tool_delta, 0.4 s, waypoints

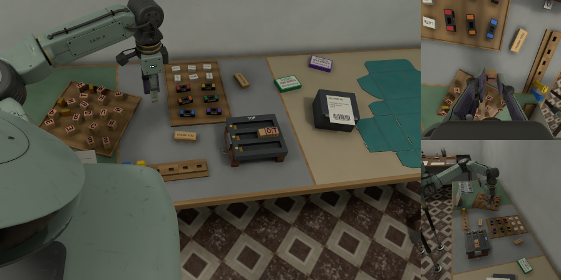R -113 735 721, 2 100 -7, 32 -7 -95, 23. Base. Camera 865, 6 80 60, 100 -7 0

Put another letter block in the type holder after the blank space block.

R619586506496499509495
